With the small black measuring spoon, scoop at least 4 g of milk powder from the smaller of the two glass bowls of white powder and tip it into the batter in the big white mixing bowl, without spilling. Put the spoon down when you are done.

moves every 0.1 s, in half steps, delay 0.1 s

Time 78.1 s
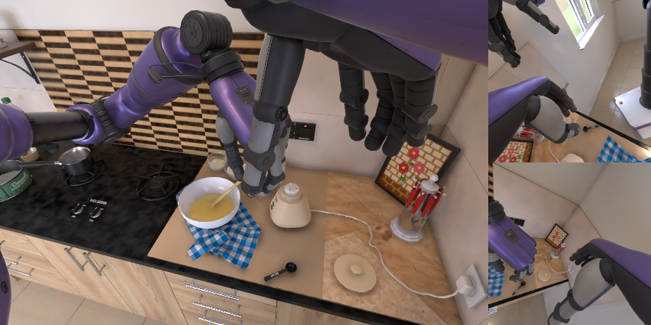C539 R526557328500600500587500550168t526482716i537682718m507683719r478684713l451681680e573513225 L502613370500600500437499578034t526449718i542389719m511388719r483429616l463431604e387600427

L514586483499508498500
L514584483501510497500
L514584483501510497500
L514582483501510497500
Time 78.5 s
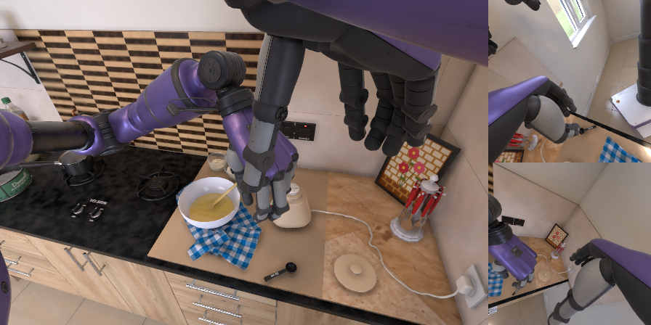C539 R526557328500600500587500550168t526481716i537682718m507683719r478684713l451681680e573513225 L505629367499600500443499582034t526449718i542389719m511388719r483429616l463431604e386606424

L514582483501510497500
L513582485501508497500
L515582485501508497500
L515582485500510496500
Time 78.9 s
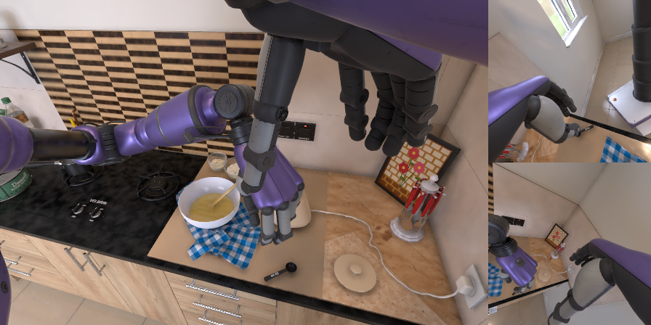C539 R526557328500600500587500550168t526482716i537682718m507683719r478684713l451681680e573513225 L509648363499600500449499586034t526449718i542389719m511388719r483429616l463431604e387613419

L514580483501510497500
L514580483501508497500
L513578485501508497500e525536467
L510576489500506496500
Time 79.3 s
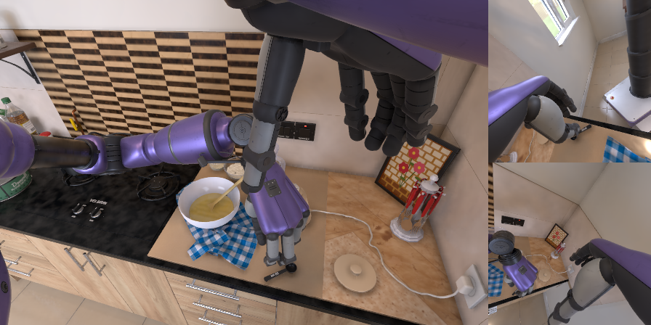C539 R526557328500600500587500550168t526481716i537682718m507683719r478684713l451681680e573513225 L513666360499600500456499590034t526449718i542389719m511388719r483429616l463431604e389619414

L509576490501504497500
L506570493501504497500
L502562495
L497552499
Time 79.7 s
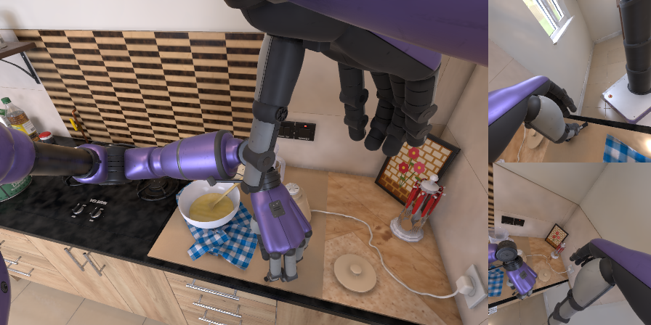C539 R526557328500600500587500550168t526481716i537682718m507683719r478684713l451681680e573513225 L515682358499600500460500592034t526449718i542388719m511388719r483429616l463431604e390625409

L496528500
hold
L498496501
hold
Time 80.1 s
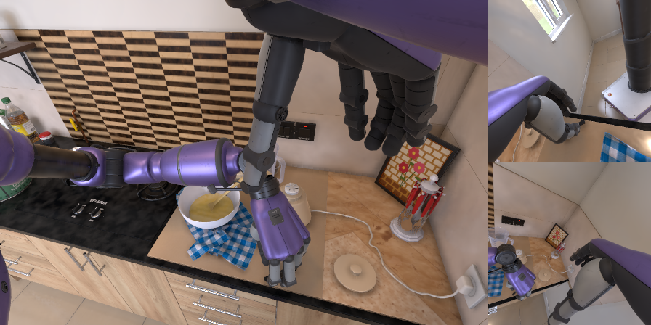C539 R526557328500600500587500550168t526481716i537682718m507683719r478684713l451681680e573513225 L515687358500600500460500592034t526449718i542388719m511388719r483429616l463431604e389627407

L498502501
L499516503
L500530504
L499536503
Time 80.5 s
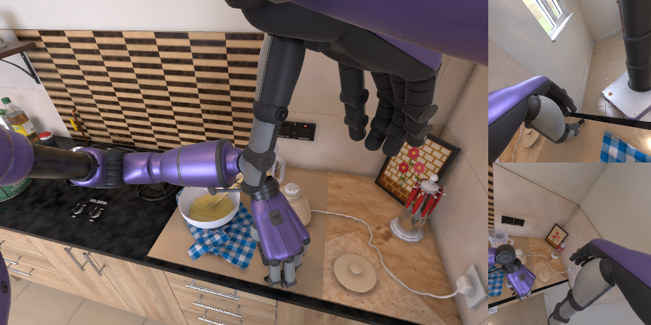C539 R526557328500600500587500550168t526481716i537682718m507683719r478684713l451681680e573513225 L515691359500600500460500592034t526449718i542388719m511388719r483429616l463431604e389628406

L499532503
L498526501
L498520501
L497516499
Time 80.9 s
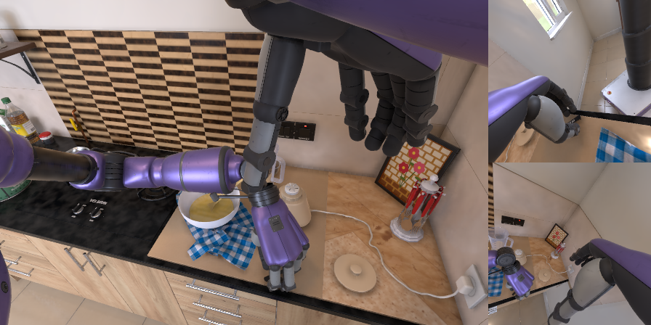C539 R526557328500600500587500550168t526481716i537682718m507683719r478684713l451681680e573513225 L516697360500600500460500592034t526449718i542388719m511388719r483429616l463431604e388629405

L497514499
L497512499
L497510499
hold
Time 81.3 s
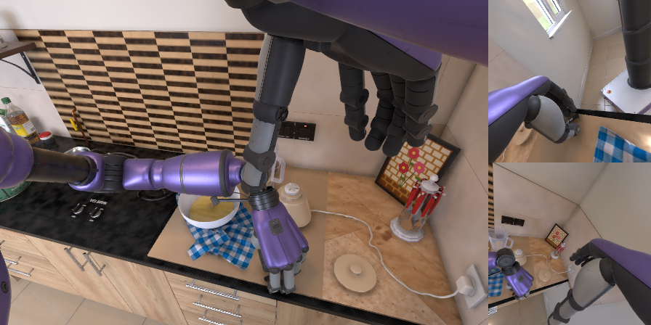C539 R526557328500600500587500550168t526482716i537682718m507683719r478684713l451681680e573513225 L516700360500600500460500592034t526449717i542388719m511388719r483429616l463431604e388630404

hold
hold
Lt500495500i500505500m500505500
hold
Lt500495500i500505500m500506500
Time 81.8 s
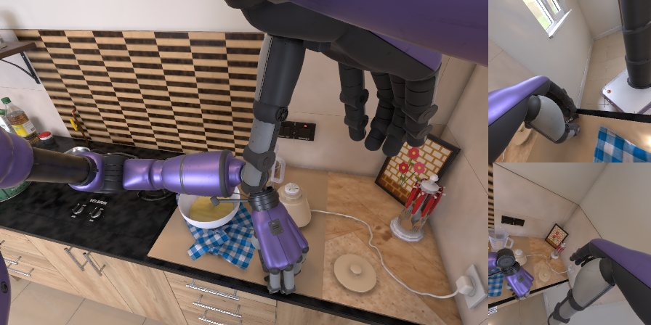C539 R526557328500600500587500550168t526481716i537682718m507683719r478684713l451681680e573513225 L516700360500600501460499592033t526448718i542390719m511389720r483429616l463431604e388630404

Lt500495500i500505500m500506500
Lt500494500i500505500m500506500
L498504496t500493500i500505500m500506500
Lt500493499i500505500m500506500
